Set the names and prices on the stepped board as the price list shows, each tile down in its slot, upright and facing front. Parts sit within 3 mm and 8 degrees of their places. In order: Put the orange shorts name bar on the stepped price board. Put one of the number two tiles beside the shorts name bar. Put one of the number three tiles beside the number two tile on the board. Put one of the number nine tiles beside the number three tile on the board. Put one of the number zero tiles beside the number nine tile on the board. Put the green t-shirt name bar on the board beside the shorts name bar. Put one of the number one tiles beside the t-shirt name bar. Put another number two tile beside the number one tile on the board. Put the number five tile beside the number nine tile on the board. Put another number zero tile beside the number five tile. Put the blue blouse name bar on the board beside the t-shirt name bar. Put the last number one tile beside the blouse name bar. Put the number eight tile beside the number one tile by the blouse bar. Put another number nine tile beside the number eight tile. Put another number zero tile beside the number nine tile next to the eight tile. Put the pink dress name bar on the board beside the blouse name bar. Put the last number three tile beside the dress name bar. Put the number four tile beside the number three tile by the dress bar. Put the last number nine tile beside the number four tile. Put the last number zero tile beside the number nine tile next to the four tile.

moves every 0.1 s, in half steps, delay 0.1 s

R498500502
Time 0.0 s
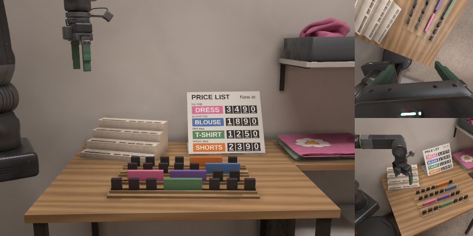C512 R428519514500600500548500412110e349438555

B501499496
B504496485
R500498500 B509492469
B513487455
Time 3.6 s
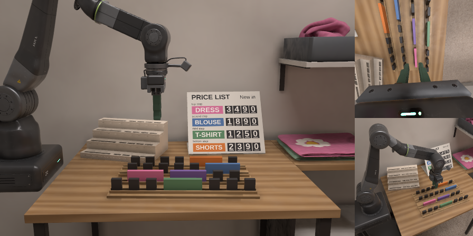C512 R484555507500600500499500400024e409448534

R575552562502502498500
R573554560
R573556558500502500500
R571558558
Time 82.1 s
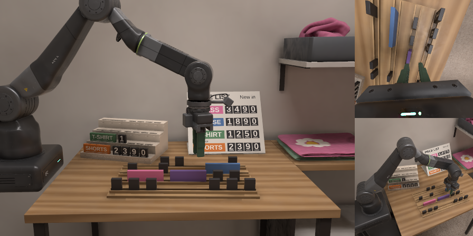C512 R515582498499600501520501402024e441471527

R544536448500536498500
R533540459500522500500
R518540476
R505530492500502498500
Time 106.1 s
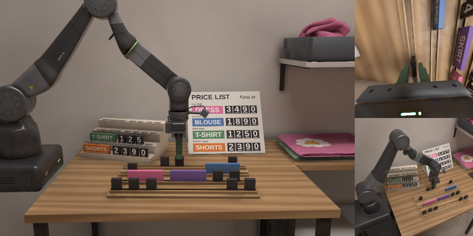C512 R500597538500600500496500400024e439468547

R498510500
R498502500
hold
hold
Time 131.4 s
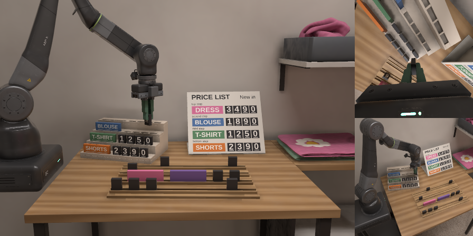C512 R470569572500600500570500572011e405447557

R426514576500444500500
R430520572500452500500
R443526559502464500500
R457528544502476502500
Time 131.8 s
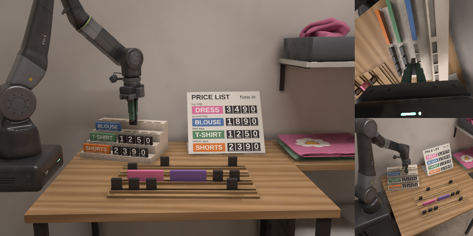C512 R454573588501600500537500593011e397446563

R476528524
R489524509
R496514500500500500500
hold
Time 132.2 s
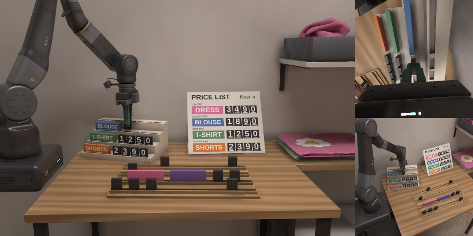C512 R450579592500600500530500596011e397447568

hold
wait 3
R502500496
hold
hold
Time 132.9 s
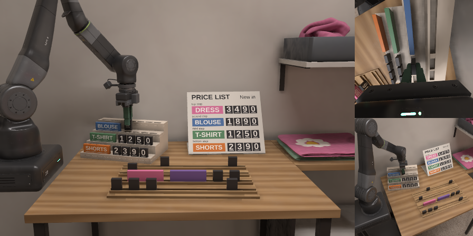C512 R450579592500600500529500596011e398447569

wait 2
R496500500
R492502501
R492504499
R496508498
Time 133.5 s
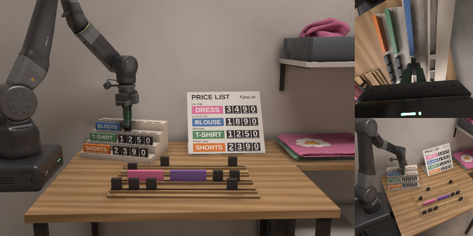C512 R449579592500600500529500596011e398447569

R498510498
R500512498
R500510498
R500512500
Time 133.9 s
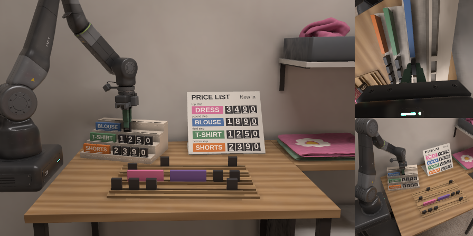C512 R449582592500600500529500596011e399448570

R498508500
hold
hold
R500498498
hold
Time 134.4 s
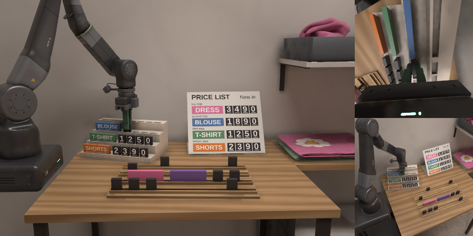C512 R449583592500600500529500596011e400449571

hold
R498500500
R498500500500500500513
hold
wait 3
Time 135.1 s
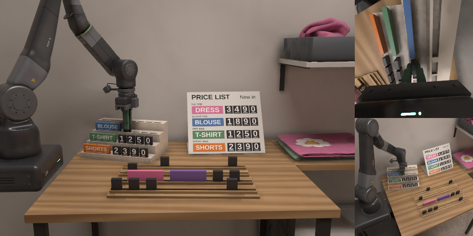C512 R449583592500600500529500596011e400449571

hold
R500490498
R500472498
R505456490
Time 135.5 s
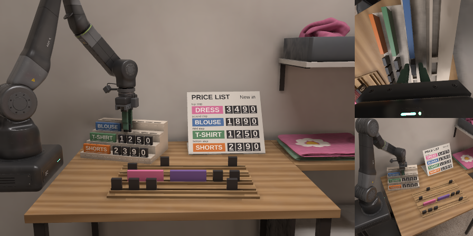C512 R449582592500600500529500596024e400449571

R521446468
R540450449500504500500
R553466435500514500500
R556480429500526500500
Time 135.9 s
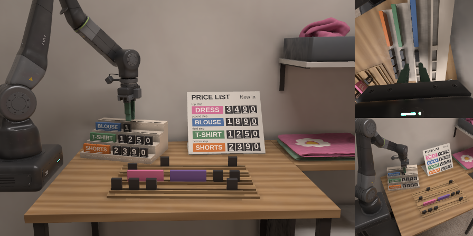C512 R454572587500600500531500595024e396445563

R558490425500540500500
R560494425500554500500
R560498427500562500500
R560500427498566498500
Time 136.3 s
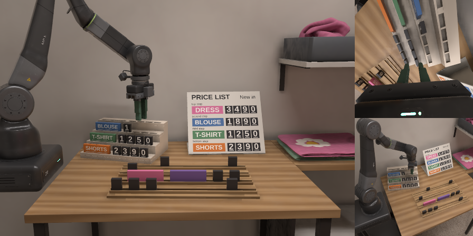C512 R465569573499600501551500586024e402446557

R558502425498568500500
R558504427498568500500
R558506427500568498500
R558506427500568498500
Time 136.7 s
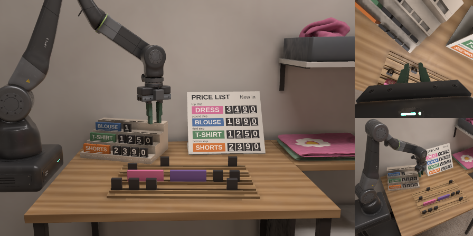C512 R480570555499600501589500545024e411449553

R558506427500566500500
R558510427498566500500
R558510427498568500500
R558510429500568500500
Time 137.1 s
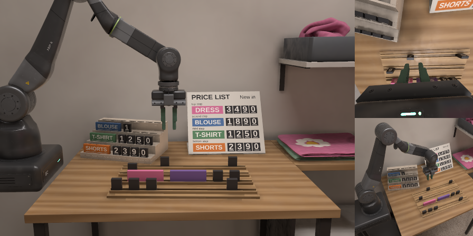C512 R493572539500600501600500496024e422455547

R556512429500568500500
R556514427498568498500
R556514427498566498500
R558516429500566500500
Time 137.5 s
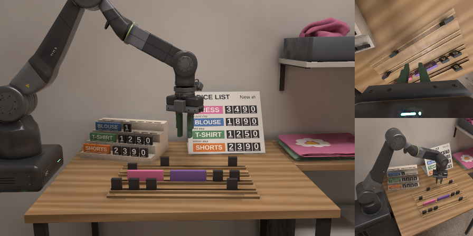C512 R504574526499600501588501453024e432462540

R559518431500568500500
R556520429500568498500
R556520429500568498500
R557524431500564500500
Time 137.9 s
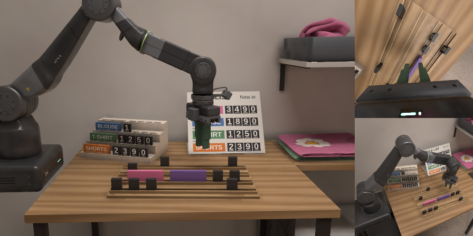C512 R517578510499600500554501416024e443472532

R557528433500558500500
R553532435498550500500
R545534442498536498500
R536536455500522498500
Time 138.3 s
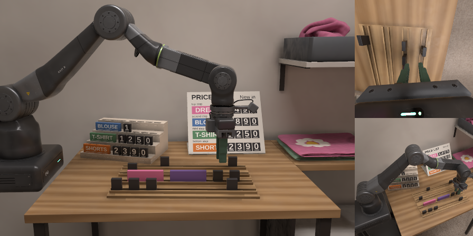C512 R531585493499600500506501400024e453487524

R520534472
R509528489
R502514500
hold
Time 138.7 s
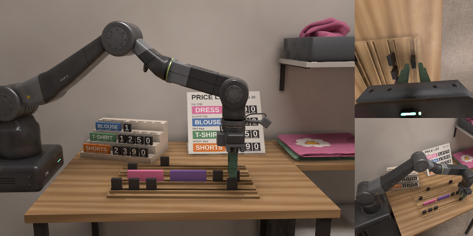C512 R537593486500600501496501400024e458497519

hold
hold
hold
R496496502
R496496504
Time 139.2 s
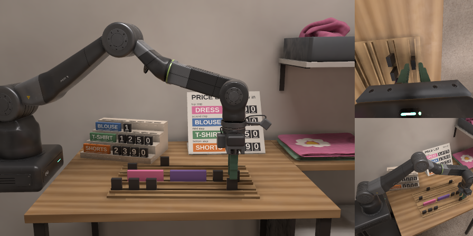C512 R537593486500600501497501400024e458497519

hold
hold
hold
R498516502
R498534502
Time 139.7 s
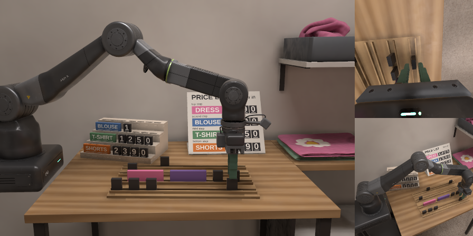C512 R537593487500600500497500400024e458497520

R498534502
R498520500500502500476
R498510500
hold
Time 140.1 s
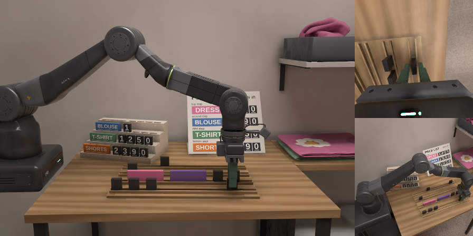C512 R537600487500600501496501400024e460500519

hold
hold
hold
R498494502
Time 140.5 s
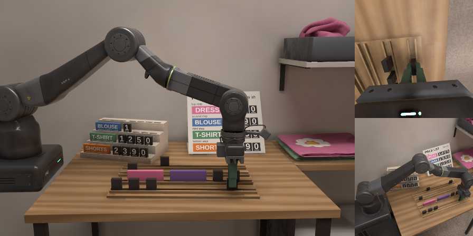C512 R537600487500600501496501400011e460500519

R498478502
R494462504498498500500
R484446519498488498500
R469442541500478500500
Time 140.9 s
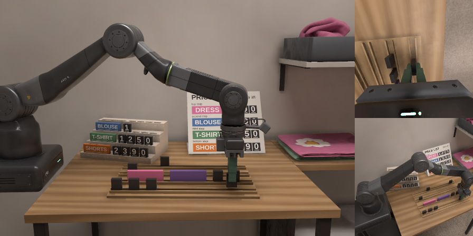C512 R536595487500600500497500400011e459498520

R455446558500464500500
R445458569500450500500
R442464575500440500500
R442470577500434502500
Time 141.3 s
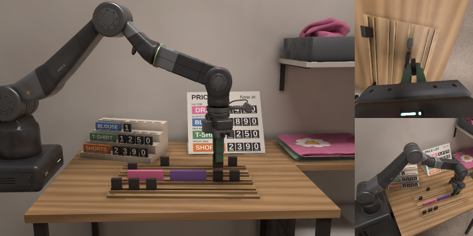C512 R527584500501600500528500404011e451482526

R442474577500432502500
R440476577500432500500
R438478577500434500500
R438480577500434500500
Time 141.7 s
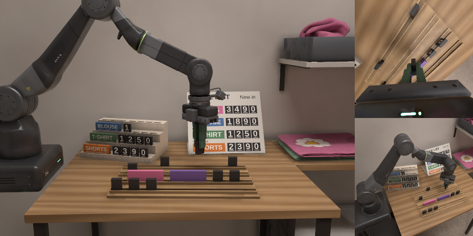C512 R514579517501600500571499430011e441470535

R440482577500432502500
R440482577500432502500
R440484579500432500500
R440484579502432500500
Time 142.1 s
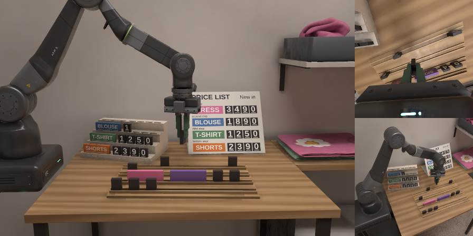C512 R501576534500600500596500474011e430460544

R440486577502434500500
R438488577500434500500
R438490577500432500500
R438490577500432502500
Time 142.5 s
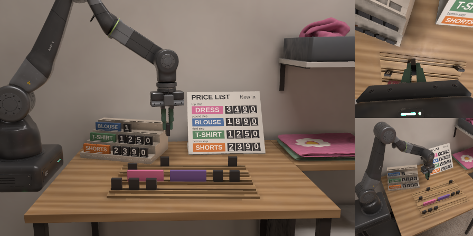C512 R488573551501600500597500524011e420454551

R440492577500432502500
R440494579500432500500
R438498579502434500500
R438498577502434500500
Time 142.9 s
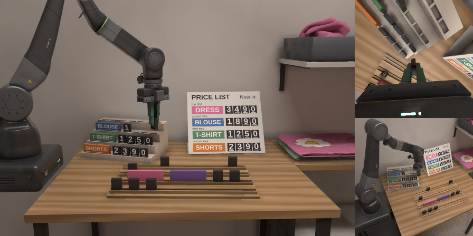C512 R476572568500600499573500569011e410450557

R438504575500440500500
R440508575500448502500
R449518564502460502500
R462524549502474500500
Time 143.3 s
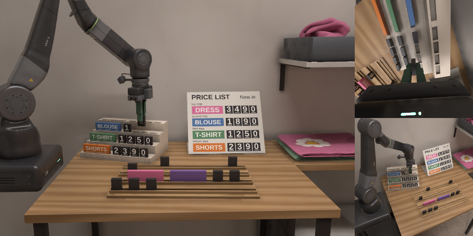C512 R463573585500600499537501593011e402448564

R478526526502488500500
R491522511
R496512500
R498504498500500500500
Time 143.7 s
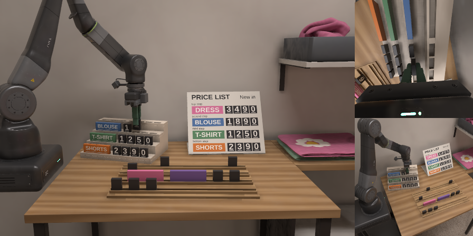C512 R459579590500600500529500596011e403449568

hold
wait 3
R500498496
hold
R500500496
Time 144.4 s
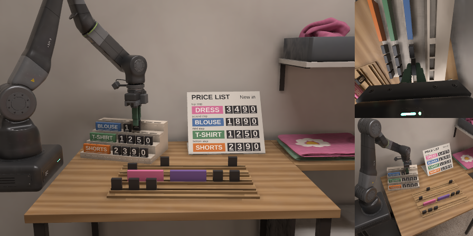C512 R459579590500600500529500596011e403449568

hold
hold
hold
R496498500
R492500501
